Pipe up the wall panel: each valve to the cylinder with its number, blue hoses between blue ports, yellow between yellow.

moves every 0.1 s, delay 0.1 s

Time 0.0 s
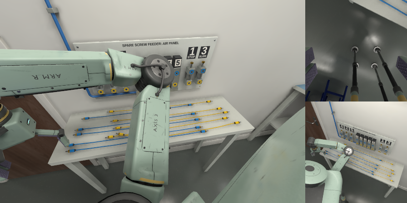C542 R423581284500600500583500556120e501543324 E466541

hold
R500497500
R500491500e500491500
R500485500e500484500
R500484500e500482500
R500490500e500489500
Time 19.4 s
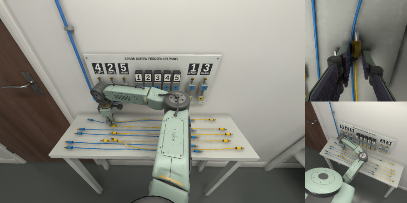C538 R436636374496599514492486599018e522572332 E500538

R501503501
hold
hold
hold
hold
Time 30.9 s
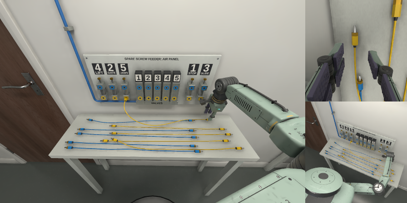C538 R586624375508597523495524403040e585563271 E500538

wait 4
R499499501
hold
hold
hold
R502509504497500500481
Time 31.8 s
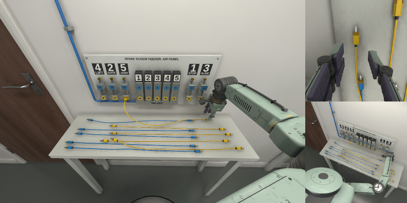C538 R585624376508597524495524403040e585563271 E500538

R504518507494499500500
R504524508494499500500
R504523506497499500500e497509513
R502518504499500500500
R501514502
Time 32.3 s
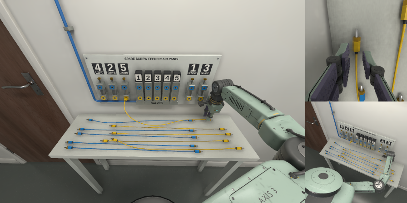C538 R587632378508598517496518402021e583567277 E500538

R500508501
R500505500
R500503500
hold
R500503500500500500480
R500504500
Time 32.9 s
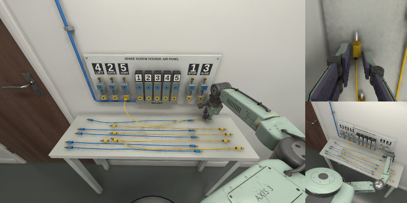C538 R587636379508598517496517402021e583568278 E500538

hold
hold
hold
hold
hold
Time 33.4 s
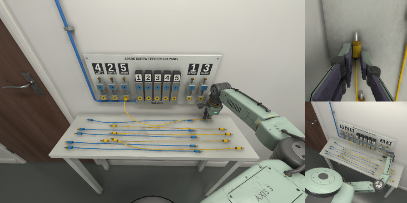C538 R587636379508598517496518402012e583569278 E500538

hold
hold
hold
R504490496499497500500
R507476491499493500500
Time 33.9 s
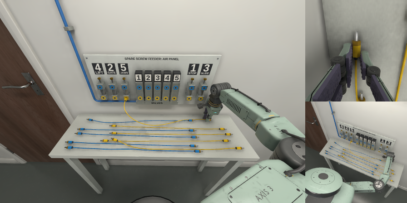C538 R587636379508598517496518402012e583568278 E500538

R509461481498486500500e503481481
R504455472498479500500e504478474
R488454469497472499500e503477472
R470458470496468498500e501480475
R459462475496466497500e498480484
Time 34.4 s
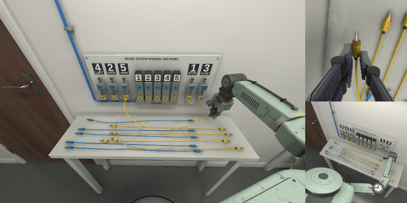C538 R588618369504599517524515404011e585560268 E500538

R456466479496466497500e497483489
R455469483497466498500e496485494
R453471485497466498500e496487498
R451472488498466497500e495488503
R448473491498466496500e494489508
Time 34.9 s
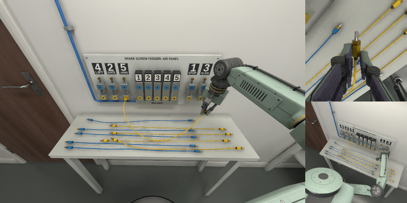C538 R566601358501599513575508434011e583551262 E500538

R443477496499466496500e492491517
R442481503499468497500e490492525
R445489514500471498500e488495534
R453498522500476498500e487499538
R470506525500485499500e488503534
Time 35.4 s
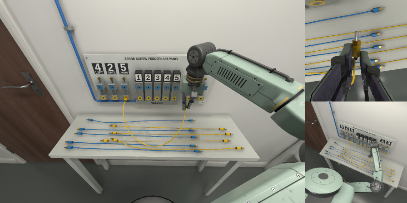C538 R538590358501599512599501486011e579547272 E500538

R485509523501492499500e492505524
R495506515501496500500e496504513
hold
hold
hold
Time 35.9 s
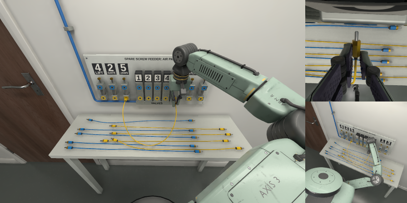C538 R530593367500599512600500502011e575548283 E500538

hold
hold
R501502503
R501504507500499500500
R501505509
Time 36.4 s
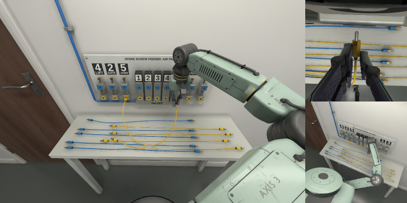C538 R530593368500599513600500502011e575548283 E500538

R500504508
R500502508
R500501508501500500500
R500500507
R500500506502500500509
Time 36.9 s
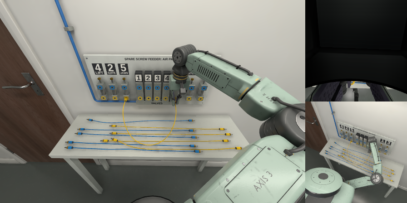C538 R530595371500599512600500503011e574550286 E500538

R500501504505500500500
R500501500508500500500
R500501499512500500500
R500501499513500500500e510502479
R499501499511500500500
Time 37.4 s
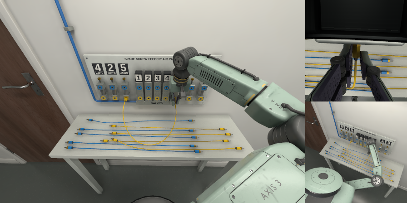C538 R530595371500597525600499502012e577551282 E500538

R499501500507500500500
hold
R500500500
hold
R500500500500500500490
hold
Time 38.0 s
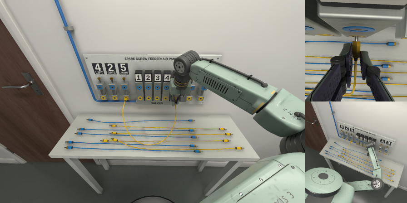C538 R530595371500594533600499502012e579551276 E500538

hold
hold
hold
hold
R500500500500499500500
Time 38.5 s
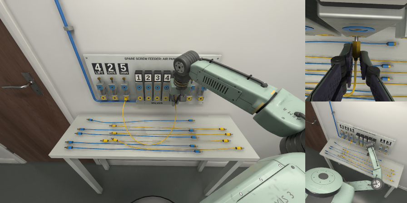C538 R530595371500594533600499502011e579551276 E500538

hold
hold
R500498504495500500500
R500497507491499500500
R500498510
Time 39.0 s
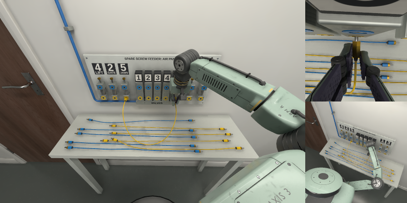C538 R530594371500596528600499503011e579551278 E500538

R500500512500499500500
R500500515
R500501518
R500501518504500500500
R500502516
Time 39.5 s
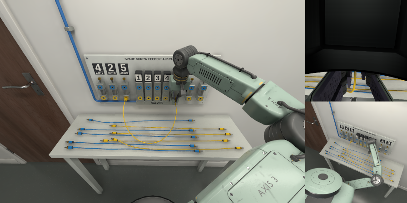C538 R530594374500598522600499504011e576551284 E500538

R500501514
R500501512
R500500504503501500500
R499500497502502500500
R499500495501501500500
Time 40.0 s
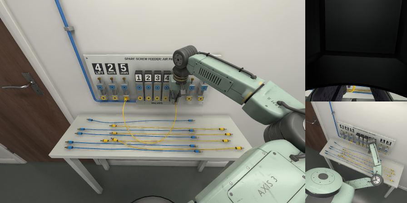C538 R530594374500597523600499503011e576551284 E500538

Re502504499
hold
hold
R500499496499500500512
hold
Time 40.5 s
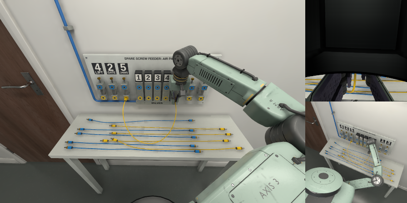C538 R530594373500597524600499503011e576552283 E500538

hold
hold
R500499498
R500490488499504501500
R502482477499510502500
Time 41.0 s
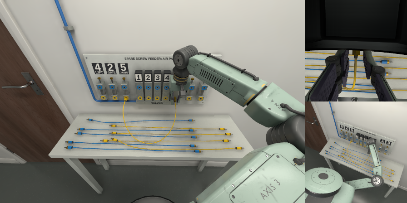C538 R530593372500597523600499502023e577552282 E500538

R508487466498520504500e507488471
R516499460497528506517e511492463
R523514466497532507500e512500464
R527523476497534508500e511506468
R529529487498534508500e510510474
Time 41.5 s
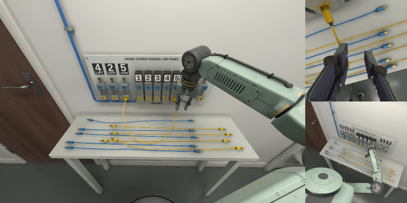C538 R537592355501598520592507461030e581548268 E500538

R529530496499534508500e508511482
R528529505501534507500e506510489
R526527513502533507500e504510496
R525527521503533507500e503510503
R523527526504532507500e502511509
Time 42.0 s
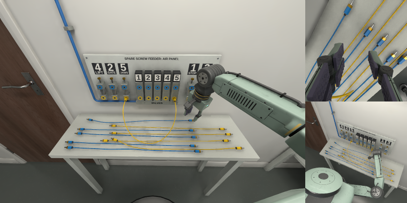C538 R551607357499598520552518416040e584553260 E500538

R520527531504531506500e500509515
R518528532504529504500e499511519
R513528529504522503500e499512519
R508526521504515502500
R503515511
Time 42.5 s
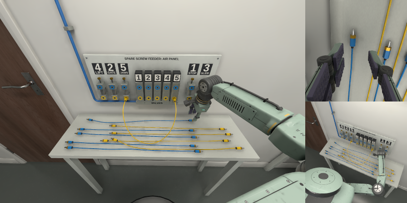C538 R560621371501597526505526404040e585559267 E500538

R500506504
hold
hold
R499505506504500500460
R497510512508500501500
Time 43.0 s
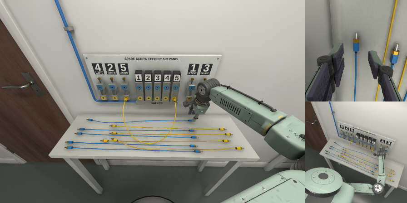C538 R561624373502596528502528404040e585561269 E500538

R496515516510499502500
R496517518511498502500
R497518515509499501500
R498516509505500500500
R499514504502500500500e500505502
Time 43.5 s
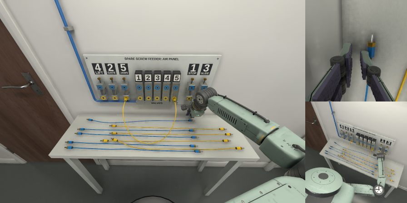C538 R559632381499590543502543410009e587570268 E500538

R500510501
R501506496496500500500
R500502491491500500500
R500500486487500500500
R500501484485500500500
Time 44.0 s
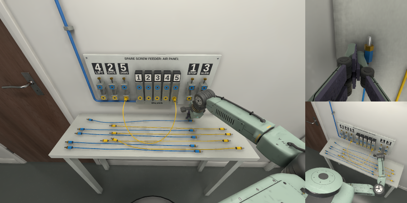C538 R559636379499593536502536407000e586570270 E500538

R501500484484500499500
R500499485483500499540
R501490488487500499500e493486512
R502482491491500499500e494483507
R505480489493500498500
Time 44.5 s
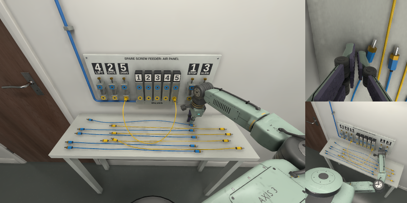C538 R559634372500599512502512401008e583566277 E500538

R505485486492500498500
R504493490
hold
R500500500499500500500
R500500500
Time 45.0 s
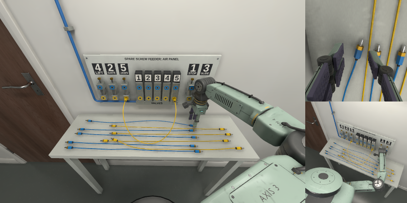C538 R561629368502600504502504400040e582561278 E500538

hold
hold
hold
R494501500502510500476
R488503499503518500500
R488510499503518499500
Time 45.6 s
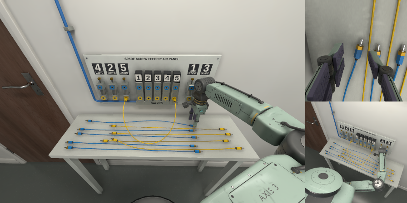C538 R560629368503600504498504400039e582561278 E500538

R492517500502513499500e499500502
R496518501501507500500
R500514501
R501509500
R500507500500500500484
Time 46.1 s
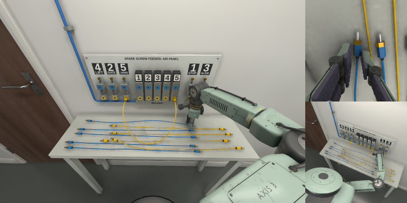C538 R557635368504600506478507403016e582561278 E500538

R500506501
R500503501
hold
hold
hold
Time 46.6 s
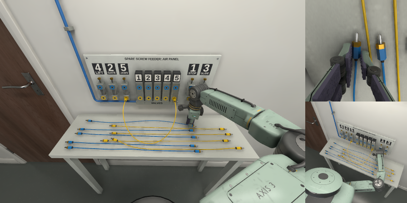C538 R557637368504600506478507403013e582562279 E500538

hold
hold
hold
hold
R500489497500496500500
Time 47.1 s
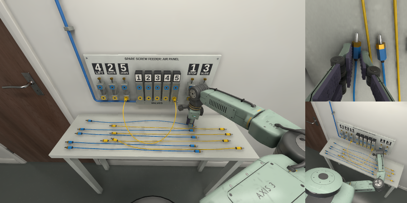C538 R557637368505600506478507403012e582562279 E500538

R500474491500491500500
R498460481499481500500e502481480
R496454474498472500500e503480474
R492454473498467500500e502482476
R489457477498465500500e501486481
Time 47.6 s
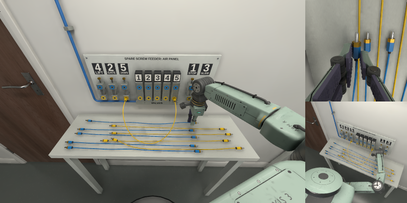C538 R556623361503600507502507400012e583556271 E500538

R485459482498464500500e498487489
R483460486497465500500
R481460490498465499500
R480461493498465499500
R479461497498464499500e494492511
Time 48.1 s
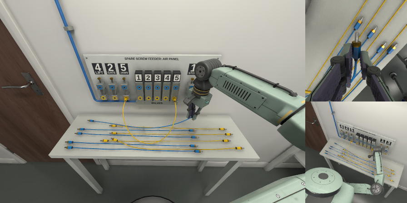C538 R549601352501600505560504420012e582550265 E500538

R478462501498465499500e492490514
R476461507499465499500e488489522
R474462514499465499500e485490529
R475466524500467499500e482492536
R477475531500472499500e479494539
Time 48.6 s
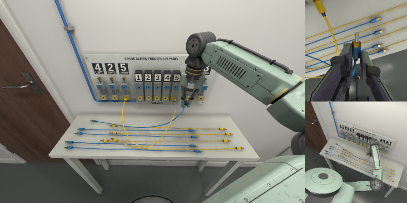C538 R537581354500600503596501471012e577545275 E500538

R484488532500480499500e481498535
R491499528500488499500e486501526
R497503517501494499500
R499502506501498500500
hold
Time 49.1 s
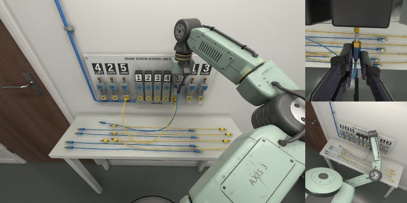C538 R530575367500600503600500503012e569544290 E500538

hold
hold
hold
hold
hold
